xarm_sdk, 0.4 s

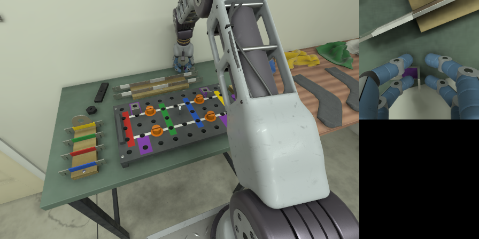R 1042 -128 -2, 21 -8 -97, 36 93 0, 16, tips 19 -16 147, 18 16 147, -18 16 147, -18 -16 147. Camera 300 163 462, 64 -23 -73, -34 -94 0
arm.set_servo_cartesian([1041.9, -128.2, -2.5, -180.0, 13.0, 158.8])
arm.set_gripper_position(110)
arm.move_thumb(18.8, -15.9, 146.7)
arm.move_index(18.4, 16.3, 146.5)
arm.move_middle(-18.4, 16.2, 146.7)
arm.move_ring(-18.4, -16.0, 146.8)

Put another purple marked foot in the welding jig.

arm.set_servo_cartesian([1041.8, -128.0, -5.7, -180.1, 13.1, 158.7])
arm.set_gripper_position(4)
arm.move_thumb(18.7, -7.4, 146.6)
arm.move_index(18.4, 8.0, 146.5)
arm.move_middle(-18.4, 7.7, 146.8)
arm.move_ring(-18.4, -6.6, 146.8)
